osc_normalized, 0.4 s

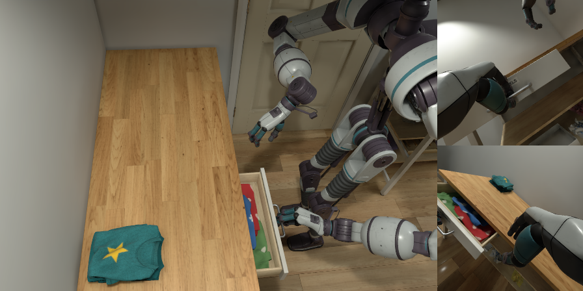R 384 -2 907, 13 4 -99, 93 33 13, 50, tips 22 23 153, 30 93 154, 6 93 154. L 340 273 718, 74 -19 -64, -62 16 -77, 0, tips 23 -46 152, 30 -67 152, 6 -61 152. Base. Camera 726 866 2019, -11 -60 -79, -99 11 5

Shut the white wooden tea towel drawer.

[0.000, 0.000, 0.000, 0.000, 0.000, 0.000, 0.15, 0.000, 0.000, 0.000, 0.000, 0.000, 0.000, 0.000, 0.000, 0.000, 0.138, 0.004, -0.001, 0.000, 0.000, 0.000, 1.00, 0.000, 0.000, 0.000, 0.000, 0.000, 0.000, 0.000, 0.000, 0.000, 0.000, 0.000, 0.000]
